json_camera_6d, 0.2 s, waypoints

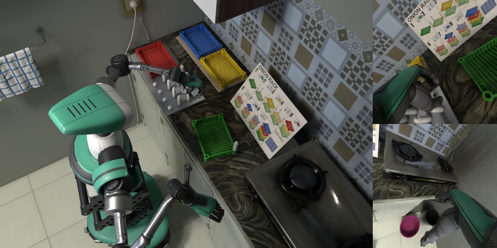R 77 335 1325, 2 54 84, 98 16 -12, 96, tips 15 -12 123, 21 106 124, 4 106 125, -13 107 122, -28 104 102. L 50 -161 1826, 2 54 84, -93 31 -17, 31, tips 15 -24 124, 24 -70 125, 6 -70 125, -10 -40 66, -21 -39 60. Base. Camera 2438, -1 -54 -84
{"right": {"position": [0.077, 0.335, 1.325], "rotation": [0.202, -0.829, 0.522, 0.979, 0.162, -0.121], "gripper": 0.096, "thumb": [0.015, -0.012, 0.123], "index": [0.021, 0.106, 0.124], "middle": [0.004, 0.106, 0.125], "ring": [-0.013, 0.107, 0.122], "little": [-0.028, 0.104, 0.102]}, "left": {"position": [0.050, -0.161, 1.826], "rotation": [0.356, 0.784, -0.509, -0.934, 0.313, -0.172], "gripper": 0.031, "thumb": [0.015, -0.024, 0.124], "index": [0.024, -0.070, 0.125], "middle": [0.006, -0.070, 0.125], "ring": [-0.010, -0.040, 0.066], "little": [-0.021, -0.039, 0.060]}, "base": [0.000, 0.000, 0.000]}

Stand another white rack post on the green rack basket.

{"right": {"position": [0.077, 0.335, 1.325], "rotation": [0.202, -0.829, 0.522, 0.979, 0.162, -0.121], "gripper": 0.096, "thumb": [0.015, -0.012, 0.123], "index": [0.021, 0.106, 0.124], "middle": [0.004, 0.106, 0.125], "ring": [-0.013, 0.107, 0.122], "little": [-0.028, 0.104, 0.102]}, "left": {"position": [0.022, -0.194, 1.851], "rotation": [0.404, 0.770, -0.493, -0.915, 0.348, -0.207], "gripper": 0.031, "thumb": [0.015, -0.024, 0.124], "index": [0.024, -0.070, 0.125], "middle": [0.006, -0.070, 0.125], "ring": [-0.010, -0.040, 0.066], "little": [-0.022, -0.039, 0.060]}, "base": [0.000, 0.000, 0.000]}
